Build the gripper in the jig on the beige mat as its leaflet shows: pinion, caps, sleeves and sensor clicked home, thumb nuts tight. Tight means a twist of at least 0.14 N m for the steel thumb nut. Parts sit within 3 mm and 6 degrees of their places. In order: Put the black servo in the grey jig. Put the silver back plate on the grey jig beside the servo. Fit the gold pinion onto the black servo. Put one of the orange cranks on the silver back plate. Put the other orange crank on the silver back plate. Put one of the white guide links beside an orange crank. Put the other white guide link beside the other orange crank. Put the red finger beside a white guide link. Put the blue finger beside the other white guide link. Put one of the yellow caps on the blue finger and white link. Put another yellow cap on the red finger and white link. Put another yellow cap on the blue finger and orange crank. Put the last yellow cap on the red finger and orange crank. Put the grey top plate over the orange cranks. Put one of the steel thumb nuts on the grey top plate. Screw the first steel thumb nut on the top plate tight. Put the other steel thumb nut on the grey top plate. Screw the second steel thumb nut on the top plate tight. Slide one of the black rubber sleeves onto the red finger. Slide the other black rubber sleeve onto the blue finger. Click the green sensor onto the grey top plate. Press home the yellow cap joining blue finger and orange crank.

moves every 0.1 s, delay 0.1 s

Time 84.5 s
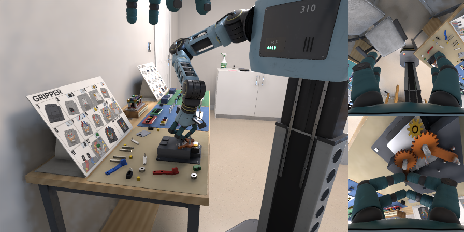C520 R508590435483596524427504432001t519492610i519509609m481506608r481494608e509507492 L495490323500600500450500587111t519566631i519434631m481434631r481566631e568457316

R499499499
R500499499
hold
R501500499
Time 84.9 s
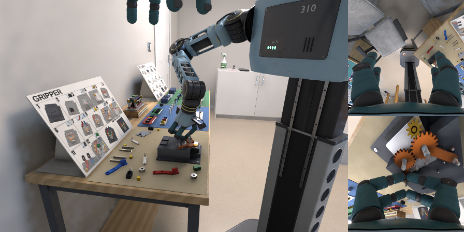C520 R507590435483596524427504432001t519491610i519509609m481506608r481494608e509507492 L495490323500600500450500587111t519566631i519434631m481434631r481566631e568457316

R501500500
hold
hold
hold
hold
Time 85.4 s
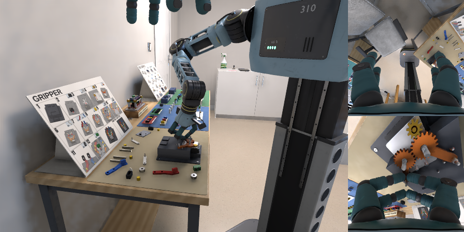C520 R507590435483596524427504432001t519492610i519509609m481506608r481494608e509507492 L495490323500600500450500587111t519566631i519434631m481434631r481566631e568457316

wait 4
R501499500t500502498i500497499m500499499r500502499
Rt500500501i500500499m500501500r500501500
Rt500498500i500502500m500502500r500498500
Rt500495500i500505500m500504500r500495500
R501499500t500494499i500505500m500505500r500493500
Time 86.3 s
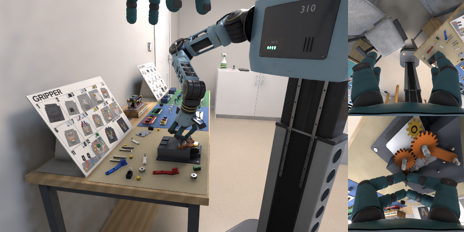C520 R507590435483596524427504432002t519491610i519509609m481508608r481494609e509507492 L495490323500600500450500587111t519566631i519434631m481434631r481566631e568457316

Rm500505500
Ri500502500m500504501
R501498500
R501494500r500499501
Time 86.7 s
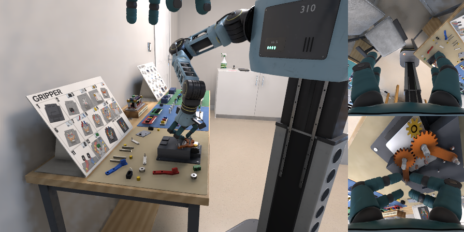C520 R507590435483596524427504432012t519485609i519514609m481513608r481487609e509507492 L495490323500600500450500587111t519566631i519434631m481434631r481566631e568457316

R500489500500501500500t500499499i500502500m500503500r500497500
R494484502499508500500t500499499m500502500
R486482504498517499500t500499500r500498500
R474485508496531498500
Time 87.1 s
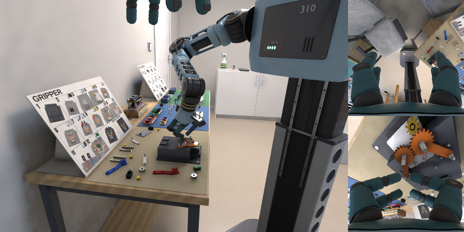C520 R506586436484596524424503435015t519484609i519515609m481515609r481485609e510505494 L495490323500600500450500587111t519566631i519434631m481434631r481566631e568457316

R463491511494543498500
R457496513492554498500
R456498514491559499500
R460498513491562501500
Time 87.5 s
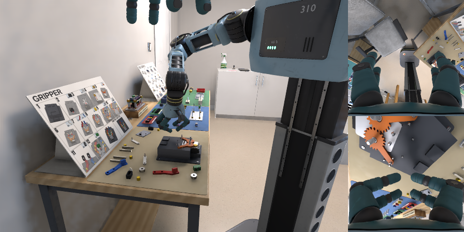C520 R494584439498598522402503480016t519484609i519516609m481516609r481484609e511501497 L495490323500600500450500587111t519566631i519434631m481434631r481566631e568457316

R464498512491564503500e503490507
R468499510491565505500
R470499510492565506500
R471499510493564508500
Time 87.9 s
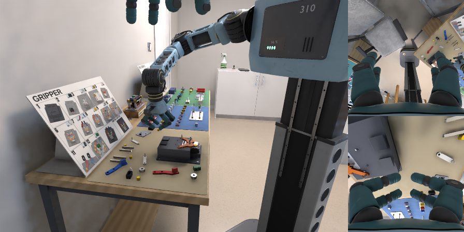C520 R483583443507599511410502544016t519484609i519516609m481516609r481484609e512498499 L495490323500600500450500587111t519566631i519434631m481434631r481566631e568457316

R471498511495564508500
R471498510496565510500
R470499510498565510500
R464499510500564510500
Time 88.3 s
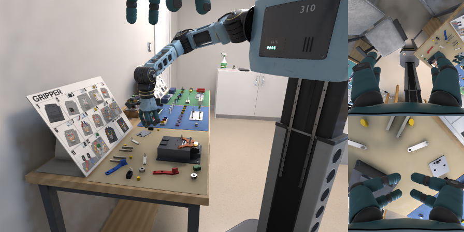C520 R472583446502600500466501594016t519484609i519516609m481516609r481484609e514496502 L495490323500600500450500587111t519566631i519434631m481434631r481566631e568457316

R459500512501562509500
R455503513503558509500
R457509512504552508500
R468521509504538506500
